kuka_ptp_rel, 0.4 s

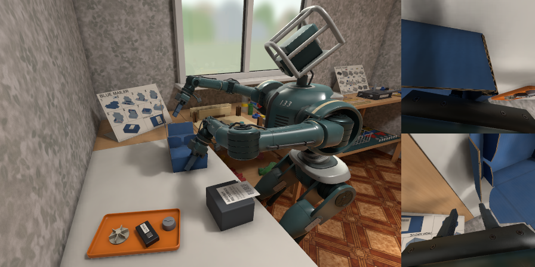R joints 93 72 -79 102 89 -67 31, 539 -335 153, 54 23 -81, -8 97 23, 50. L joints 92 11 -101 99 56 -89 93, 504 7 22, 55 15 -82, -7 99 13, 18. Torso joints 247. Base. Camera 536 751 495, -12 -91 -40, -99 14 -3

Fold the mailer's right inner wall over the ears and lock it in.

R: PTP_REL {A1 -11.36, A2 6.01, A3 0.04, A4 -4.46, A5 17.21, A6 17.27, A7 -12.11}
L: PTP_REL {A1 -0.02, A2 0.05, A3 -0.01, A4 0.03, A5 -0.02, A6 0.03, A7 0.01}
L: GRIP(18.1)
